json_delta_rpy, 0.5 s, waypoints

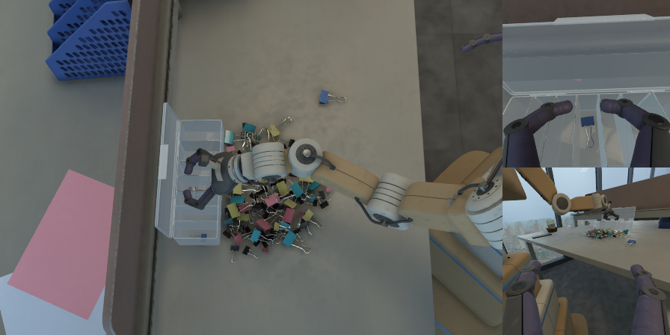R 274 -114 80, 8 99 -7, 99 -9 -13, 126, tips 0 -74 146, 0 74 147. L 563 568 79, 58 59 -56, 71 -71 0, 34, tips 0 26 130, 0 -25 131. Camera 16 736 1553, 30 -19 -94, -69 -72 -7

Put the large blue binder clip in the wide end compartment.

{"right": {"position": {"x": 0.1, "y": 0.2, "z": -4.7}}, "left": {"position": {"x": 0.2, "y": 0.2, "z": -0.1}, "rotation": {"roll": 0.1, "pitch": 0.0, "yaw": 0.1}, "grip": 0.28, "thumb": {"thumb_x": 0.0, "thumb_y": 0.6, "thumb_z": 0.0}, "index": {"index_x": 0.0, "index_y": -0.8, "index_z": 0.2}}}
